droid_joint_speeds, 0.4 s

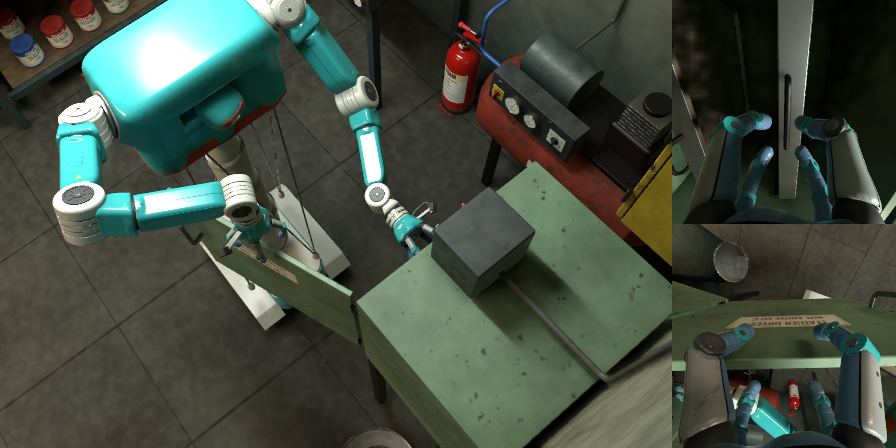R joints 109 45 -94 96 113 -77 -86, 447 -110 175, 0 1 -100, -89 45 0, 86, tips 0 -50 123, 49 0 123, 0 50 123, -49 0 123. L joints 33 18 -35 65 -67 -31 -31, 688 214 -1, 100 0 0, 0 72 70, 39, tips 0 25 124, 27 0 123, 0 -27 123, -27 0 123. Torso joints 637. Camera 1061 -229 1479, -37 19 -91, 61 79 -8

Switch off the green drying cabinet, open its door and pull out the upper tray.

[0.21, 0.04, 0.11, -0.17, 0.21, -0.27, -0.11, 0.32, 0.000, 0.000, 0.000, 0.000, 0.000, 0.000, 0.000, 0.000, 0.000, 0.000, 0.000, 0.000, 0.36, -0.10, -0.04, -0.65, -0.37, 0.12, 0.57, 0.90, 0.000, -0.020, 0.001, -0.021, 0.000, 0.001, 0.000, 0.029, 0.001, 0.022, 0.000, 0.001, 0.002]
